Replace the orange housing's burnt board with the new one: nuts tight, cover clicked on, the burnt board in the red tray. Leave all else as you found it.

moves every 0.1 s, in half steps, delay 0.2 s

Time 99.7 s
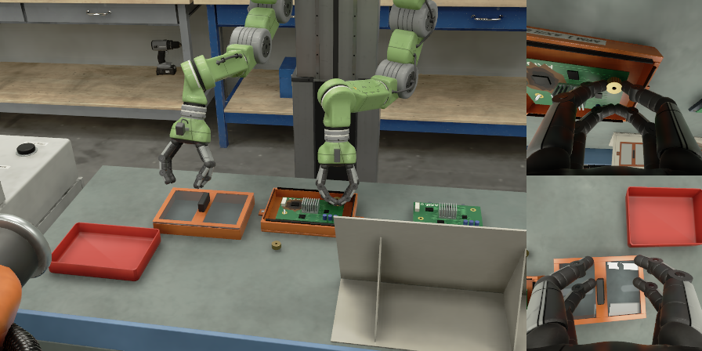C530 R438691586482589457403491522055t519464646i518536647m482536646r482464646e479643684 L530714593507594466598500521015t518515646i518484646m482496642r482507642e576668672

L510500505501394502500t500486494i500520492m500508496r500492496
L509500506501394502500i500519492
L508498509502396499500t500487495i500518493m500506497r500494497
L506498510502396499500t500488495i500516494m500505497r500495498
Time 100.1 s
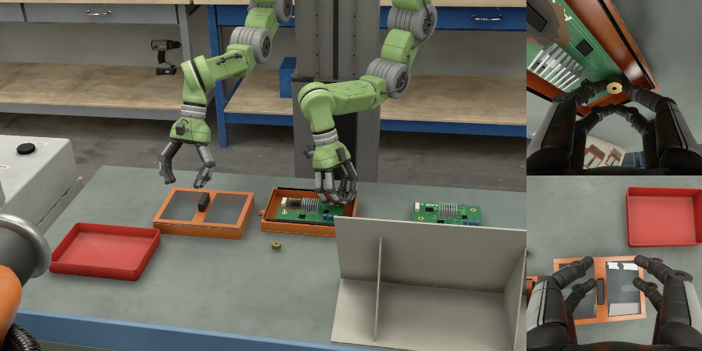C530 R438691586482589457403491522055t519464646i518536647m482536646r482464646e479643684 L532714594526594478563501577016t518516646i518484646m482495643r482507643e568663664

L504500509501394502500
L502500511501394502500e474464452
L502498511501394502500
L500500512500394500500t501486495i500518493m500507497r500493497
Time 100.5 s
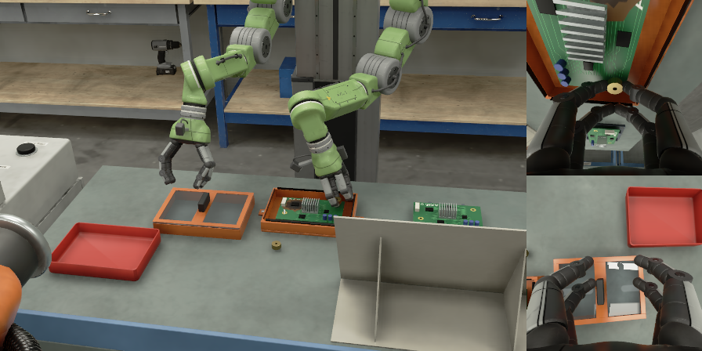C530 R438691586482589457403491522055t519464646i518536647m482536646r482464646e479643684 L533714597534594505483500598016t518516646i518484646m482495643r482507643e562656654

L498500511500394500500t501486494m500508496
L497498509501396502500r500492496
L495498508501404502500m500507497r500493497
L494500506501418502500
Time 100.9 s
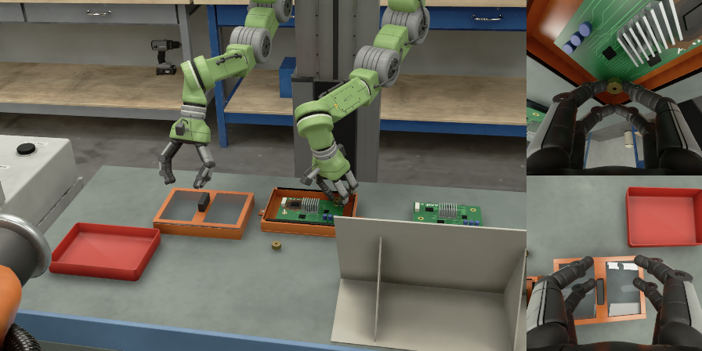C530 R438691586482589457403491522055t519464646i518536647m482536646r482464646e479643684 L532714599520594527420500559016t518516646i518484646m482495642r482507643e561647647

L496500505500438500500
L498498504500456500500
L499498503500476500500
L501500502
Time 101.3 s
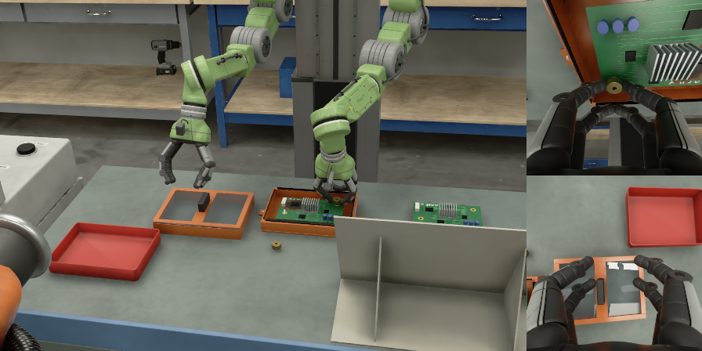C530 R438691586482589457403491522055t519464646i518536647m482536646r482464646e479643684 L530714600508594533403500524016t519516646i518484646m482495643r482507643e563643646

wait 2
L501498502t500490497i501514495m500505498r500495498
L501496502t500497499i500505498m500502499r500498499
Lt500501500i500499500m500499500r500501500
L501494502i500499500m500499500r500501500
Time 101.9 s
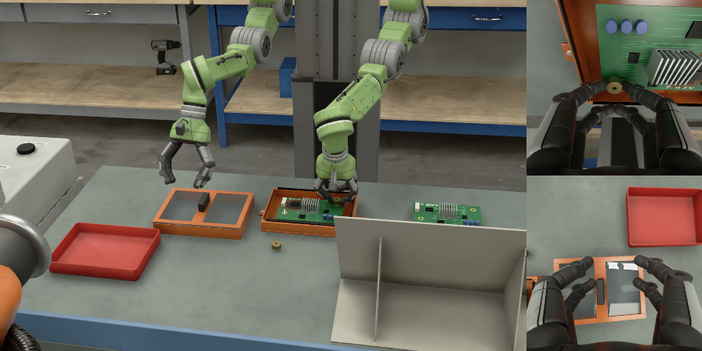C530 R438691586482589457403491522055t519464646i518536647m482536646r482464646e479643684 L530714600507594533402500521016t519516647i518484647m482495643r482507643e563643646

L501488502t500502500i500498500m500498500r500502500
L501482502501502502500i500498500m500498500r500502500
L502478503500510504500t500505500i500495500m500492501r500507501
L501478502501520509500m500489502r500510502
